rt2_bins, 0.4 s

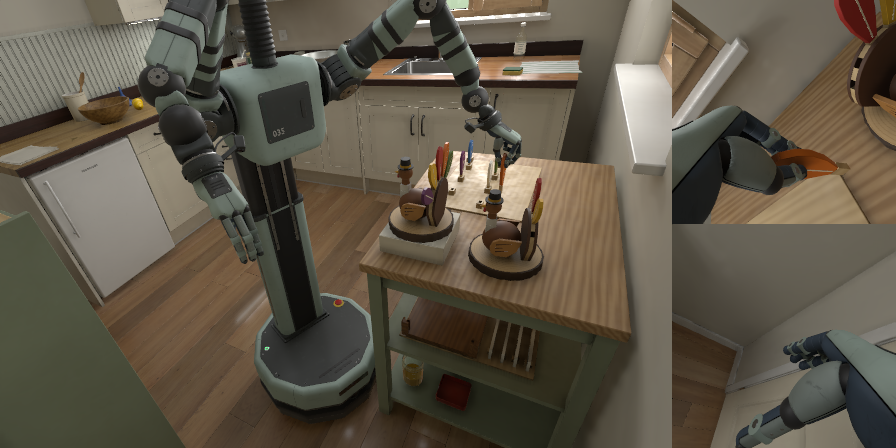R 453 -295 355, 0 0 -100, 100 0 0, 81, tips 13 -10 103, 18 89 104, 3 90 105, -11 90 102. L 448 493 206, 4 -3 -100, -88 -47 -2, 3, tips 11 -28 105, 20 -42 105, 5 -45 105, -8 -34 49. Base. Camera 977 -443 699, -71 45 -55, 60 79 -11

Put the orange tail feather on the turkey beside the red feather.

0 128 128 128 128 128 128 0 128 128 128 128 128 128 128 128 128 128 128 128 186 106 147 95 110 148 255 128 128 128 128 128 128 128 128 128 128 127 128 128 128 128
